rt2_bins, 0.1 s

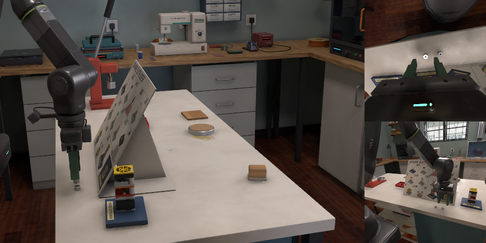R 402 -269 54, 0 0 -100, -1 100 0, 44. Base. Camera 504 -1413 519, 14 95 -29, 99 -15 -2

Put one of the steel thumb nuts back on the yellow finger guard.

0 128 128 121 128 128 128 196 128 128 128
